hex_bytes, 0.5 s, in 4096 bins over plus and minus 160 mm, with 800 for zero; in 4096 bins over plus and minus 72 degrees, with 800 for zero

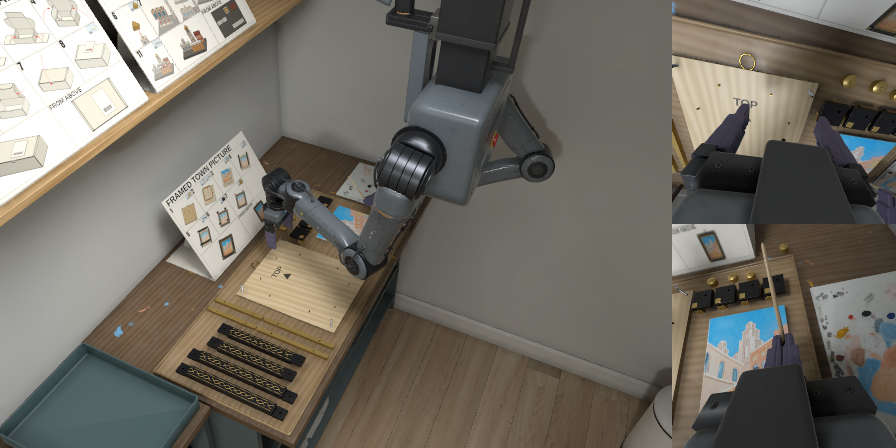R 136 1284 1518, -69 65 32, 43 0 90, 5. L -151 1267 1329, 0 100 0, 43 0 90, 94. Base. Camera 1370, 1 68 74, 100 -2 0

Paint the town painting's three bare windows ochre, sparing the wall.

7917FD782800800800FF5800800800800800800000800800800
